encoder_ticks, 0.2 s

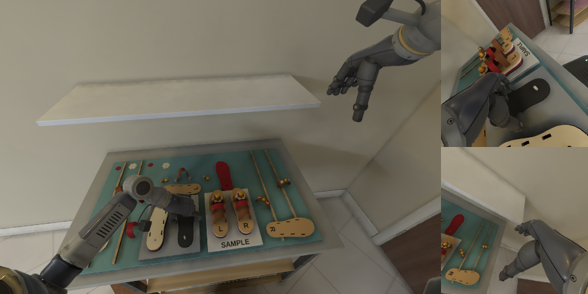R joints 47 99 -37 90 72 -115 34, 483 -256 480, 0 0 -100, 100 0 0, 96, tips 15 -12 123, 21 106 124, 4 106 125, -13 107 122, -28 104 102. L joints 70 40 -89 99 70 -78 -54, 387 146 37, -4 2 -100, -18 98 2, 39, tips 15 -10 116, 15 -84 117, 6 -43 70, -10 -42 60, -21 -39 55. Torso joints 602. Base. Camera 116 4 669, 73 4 -68, 5 -100 0
2579,3175,1631,3072,2866,739,2431,96,15,-12,123,21,106,124,4,106,125,-13,107,122,-28,104,102,2842,2500,1032,3179,2846,1161,1431,39,15,-10,116,15,-84,117,6,-43,70,-10,-42,60,-21,-39,55,602,0,0,2048

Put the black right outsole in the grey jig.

2579,3175,1631,3072,2866,739,2431,96,15,-12,123,21,106,124,4,106,125,-13,107,122,-28,104,102,2842,2500,1032,3179,2845,1161,1431,40,15,-10,116,16,-84,117,6,-44,73,-10,-42,62,-21,-40,58,602,0,0,2048
